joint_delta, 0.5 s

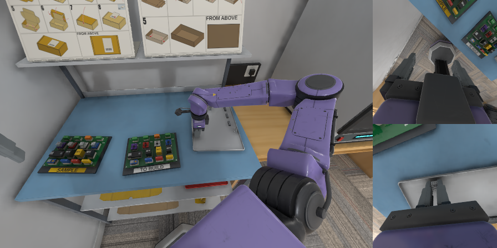R joints 137 69 31 117 73 84 -42, 438 -338 25, 1 0 -100, 84 -55 1, 15. L joints 153 43 54 100 -8 -118 84, 441 210 309, 0 0 -100, 0 -100 0, 94. Torso joints 656. Base. Head -35 48. Camera 115 -46 571, 55 -39 -74, -58 -82 0

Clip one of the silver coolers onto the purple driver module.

R491397584478582528518485 L499500500499499500499500 B500500500
